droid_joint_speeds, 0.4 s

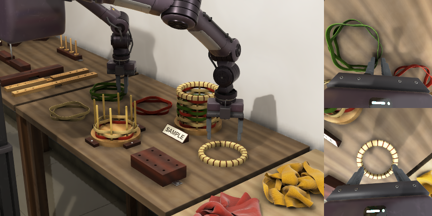R joints 73 38 -114 57 -53 6 70, 540 -340 70, 0 0 -100, 71 -71 0, 84. L joints 72 22 -125 46 -47 14 -12, 563 273 38, 0 0 -100, 69 -73 0, 18. Torso joints 901. Base. Camera -565 -1444 821, 56 73 -39, 79 -61 -1

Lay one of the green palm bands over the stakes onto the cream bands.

[0.00, 0.00, 0.00, 0.00, 0.00, 0.00, 0.00, 0.24, 0.00, 0.01, 0.00, 0.02, 0.02, -0.02, 0.00, 1.00, 0.000, 0.000, 0.000, 0.000]
